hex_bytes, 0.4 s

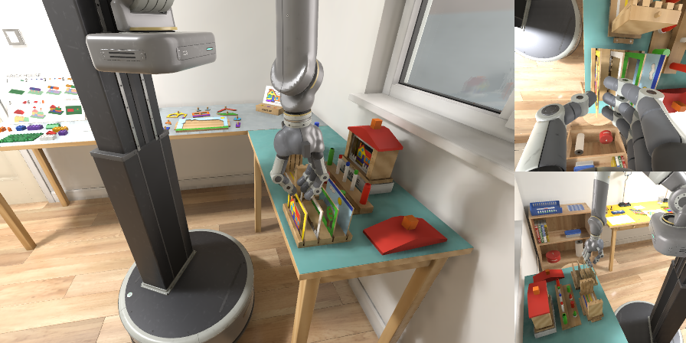R 108 357 514, 11 99 2, 98 -11 16, 10, tips 0 -19 175, 30 14 177, 0 14 177, -30 14 177. Base. Camera 500, 0 52 86, 100 0 0

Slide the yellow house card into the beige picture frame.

8117FF82F81B807802EA68007AE82B800843817800843817800843817800800800
